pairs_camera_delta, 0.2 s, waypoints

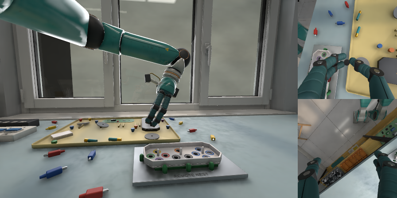R 369 -50 -35, 0 99 10, -83 -6 56, 126, tips 0 -75 146, 12 74 147, -12 74 147. L 7 67 381, -43 89 -15, -16 9 98, 8, tips 0 13 145, 12 -11 146, -12 -13 147. Base. Head 34 6. Camera 183, 0 -100 -10

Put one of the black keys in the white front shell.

R: position x=+0 y=+0 z=+0 | L: position x=+29 y=+9 z=-55 rotation rx=+0.5 ry=-6.5 rz=-0.4 grip=-8 thumb thumb_x=+0 thumb_y=-3 thumb_z=-1 index index_x=+0 index_y=+1 index_z=+0 middle middle_x=+0 middle_y=+4 middle_z=-2 | base forward=+0 left=+0 turn_left=+0.0
